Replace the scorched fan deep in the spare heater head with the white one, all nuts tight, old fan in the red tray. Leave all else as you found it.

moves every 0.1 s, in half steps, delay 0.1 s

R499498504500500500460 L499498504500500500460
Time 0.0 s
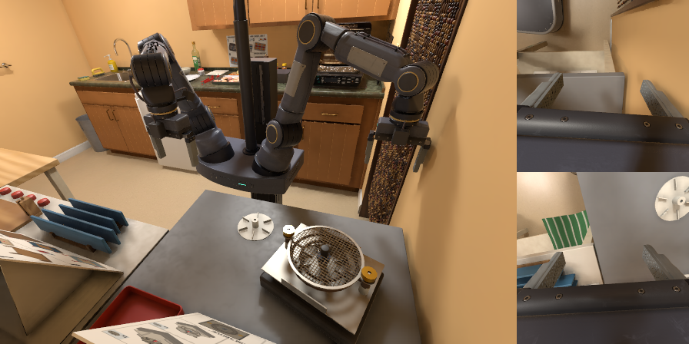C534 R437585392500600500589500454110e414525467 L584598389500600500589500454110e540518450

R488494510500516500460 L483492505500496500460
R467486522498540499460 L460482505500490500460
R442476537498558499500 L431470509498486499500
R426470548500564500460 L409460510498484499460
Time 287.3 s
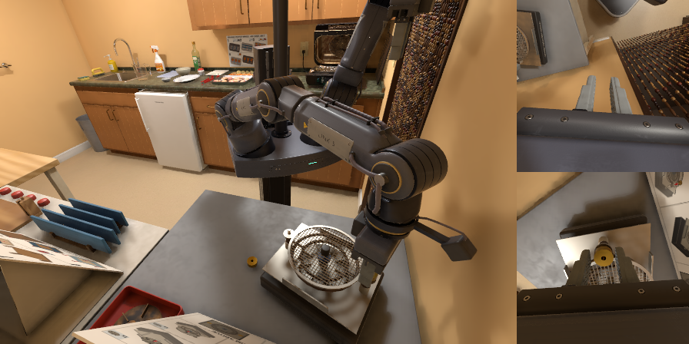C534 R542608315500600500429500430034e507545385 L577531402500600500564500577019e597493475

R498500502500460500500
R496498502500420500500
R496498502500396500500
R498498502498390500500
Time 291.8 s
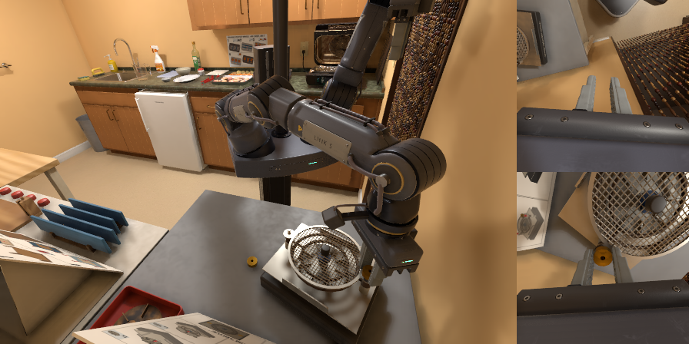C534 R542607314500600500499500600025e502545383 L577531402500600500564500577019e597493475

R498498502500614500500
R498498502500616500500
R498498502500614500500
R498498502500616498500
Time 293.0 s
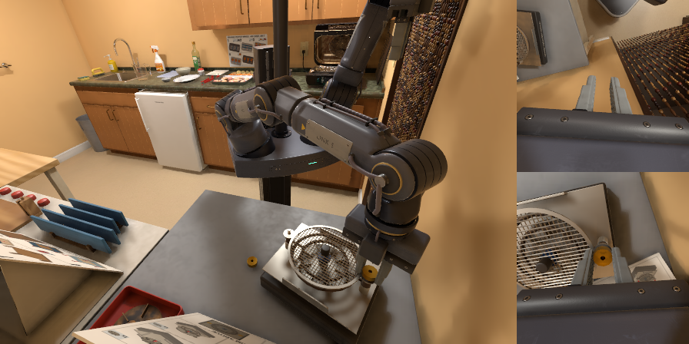C534 R542608314500600500562500421025e506545384 L577531402500600500564500577019e597493475

R498498502500616498500
R498498502500614498500
R498498502500614500500
R498498502500606500500
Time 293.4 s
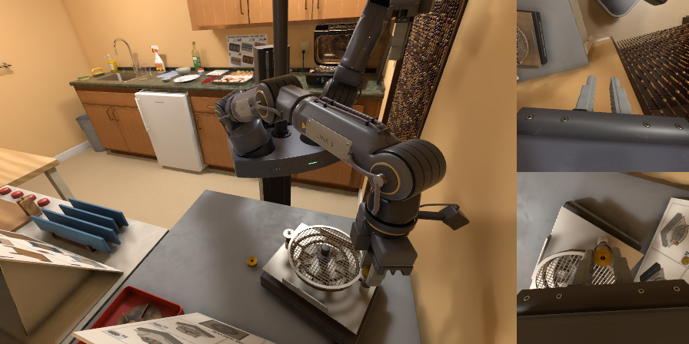C534 R542608314500600500483500401025e506544385 L577531402500600500564500577019e597493475

R498498502500590500500
R498498504500554500500
R498498504500520500500
hold
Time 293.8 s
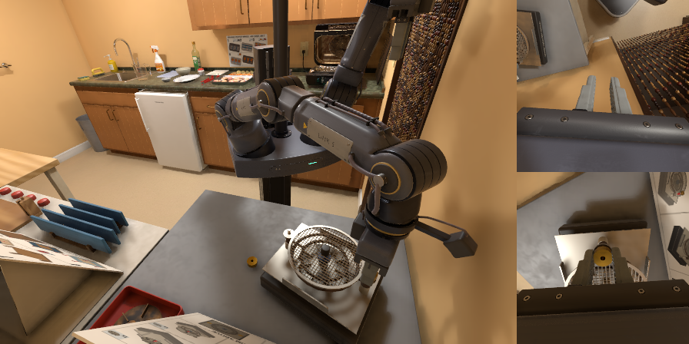C534 R542608314500600500436500423024e507545385 L577531402500600500564500577019e597493475

hold
R498498504500500500510
hold
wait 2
R498498502
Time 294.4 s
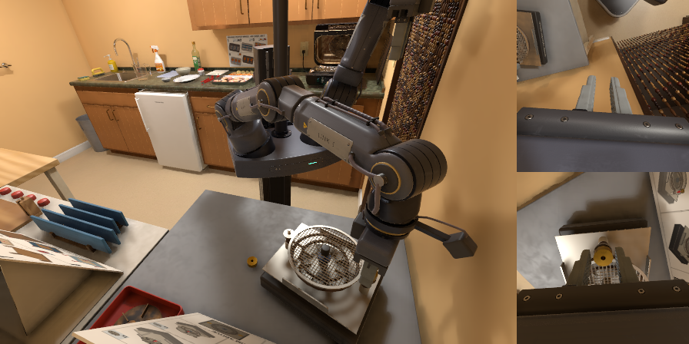C534 R542608315500600500435500424034e507544385 L577531402500600500564500577019e597493475

hold
R496500502500492500500
R498500502498458500500
R498498502498422500500
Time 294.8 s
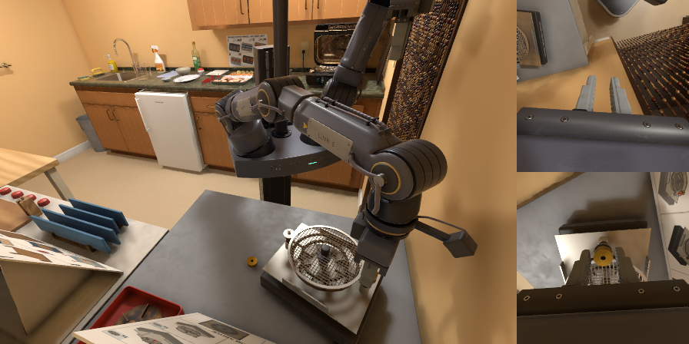C534 R542608315500600500440500420034e507545385 L577531402500600500564500577019e597493475

R498496502500400500500
R496498502500388500500
R498500502500386500500
R498498502500384500500
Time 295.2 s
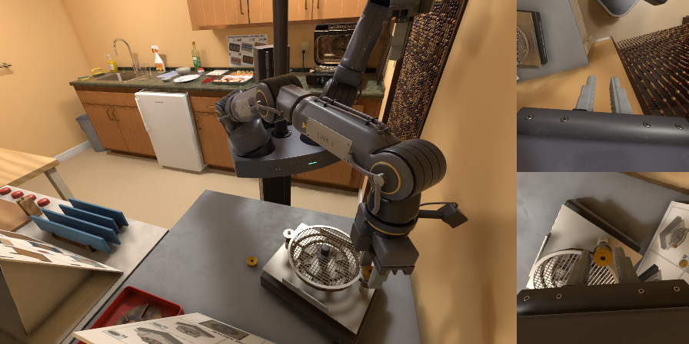C534 R542608314500600500509500400034e506544385 L577531402500600500564500577019e597493475

R498500504500386500500
R498498502500382500500
R498498502500382500500
R496498502500386500500
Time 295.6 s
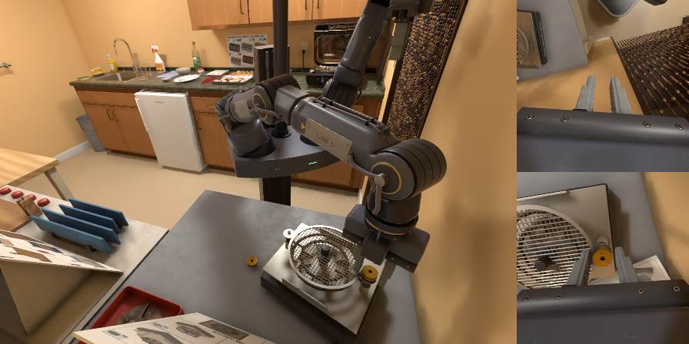C534 R542608314500600500580500439034e505544384 L577531402500600500564500577019e597493475

R498498504498384500500
R498498504498384500500
R498498502500386502500
R498500502500384502500
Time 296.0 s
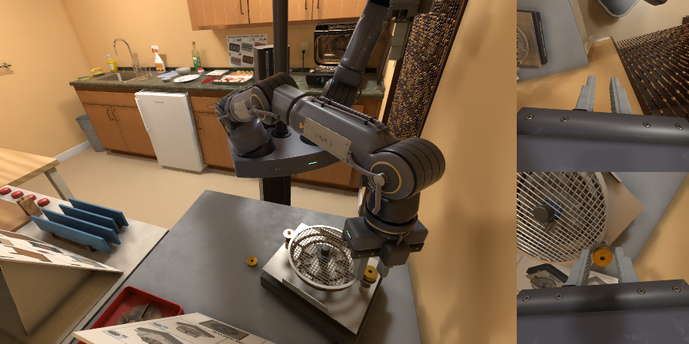C534 R542607315500600500598500518034e504544384 L577531402500600500564500577019e597493475

R498500502500384500500
R496498502500386500500
R496498502500384500500
R498498502498386500500
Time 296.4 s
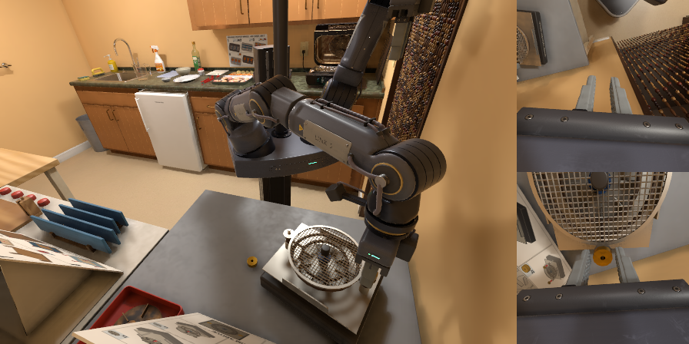C534 R541608314500600500552500585034e503545383 L577531402500600500564500577019e597493475

R498498504500386500500
R498498504500386500500
R498500502500386500500
R498498502498384500500
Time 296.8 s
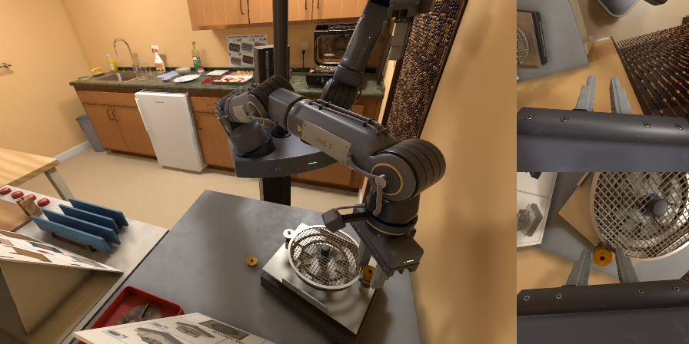C534 R541608315500600500473500596034e502545383 L577531402500600500564500577019e597493475

R498500502498384500500
R500498502500386500500
R498500502500390500500
R498498502500402500500
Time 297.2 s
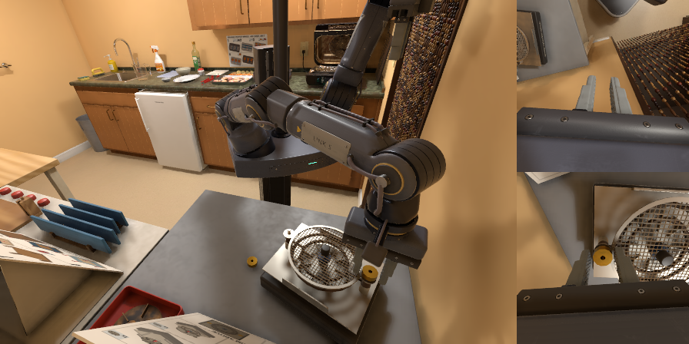C534 R542608315500600500410500544034e501546382 L577531402500600500564500577019e597493475

R496496502498440500500
hold
R498498502
R500500502500500500466
